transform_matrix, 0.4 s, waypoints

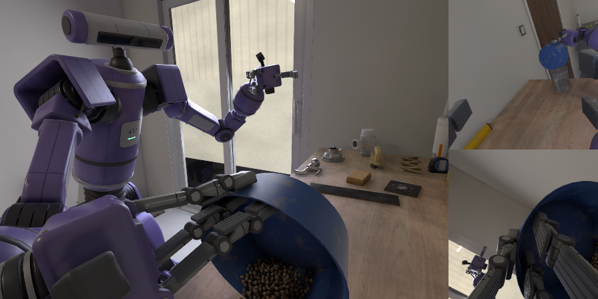R 648 -412 311, 51 85 13, 29 -3 -96, 14. L 527 212 425, 44 -89 -7, -89 -43 -14, 128. Camera 740 -631 424, -43 87 -26, 90 43 -5
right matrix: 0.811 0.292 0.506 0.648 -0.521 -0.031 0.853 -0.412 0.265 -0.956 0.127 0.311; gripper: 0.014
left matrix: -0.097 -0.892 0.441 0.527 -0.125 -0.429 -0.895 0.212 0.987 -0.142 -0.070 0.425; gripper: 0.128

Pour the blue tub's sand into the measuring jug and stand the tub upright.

right matrix: 0.805 0.317 0.501 0.645 -0.546 0.068 0.835 -0.426 0.231 -0.946 0.228 0.309; gripper: 0.000
left matrix: -0.097 -0.892 0.442 0.527 -0.125 -0.429 -0.894 0.212 0.987 -0.142 -0.070 0.425
